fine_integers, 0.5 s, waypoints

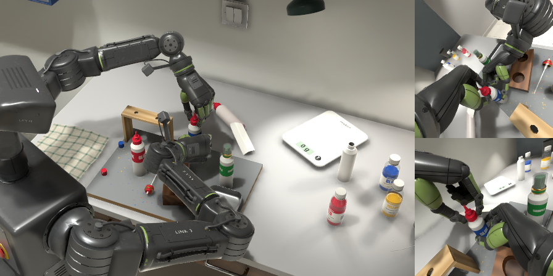R 560 20 89, 56 64 -53, 75 -66 -1, 19, tips 16 23 124, 16 69 125, 6 45 63, -10 43 56, -22 42 51. L 563 23 150, 0 0 -100, 4 100 0, 10, tips 15 -28 124, 15 -63 125, 7 -43 73, -10 -40 65, -21 -39 58. Base. Camera -291 -846 1187, 53 51 -67, 69 -72 0
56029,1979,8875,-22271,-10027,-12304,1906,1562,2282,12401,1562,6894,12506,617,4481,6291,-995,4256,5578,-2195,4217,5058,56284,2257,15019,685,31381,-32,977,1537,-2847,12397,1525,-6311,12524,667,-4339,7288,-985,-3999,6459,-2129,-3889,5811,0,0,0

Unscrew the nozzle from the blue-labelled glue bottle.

56028,2015,8866,-22268,-10027,-12300,393,1758,4234,11892,1788,5064,11992,617,4489,6292,-1045,4208,5649,-2159,4219,5044,56426,2399,15094,-10893,29448,65,0,1737,-4520,11890,1758,-4702,11924,673,-4347,6697,-974,-3987,5888,-2072,-3887,5440,1,-4,0
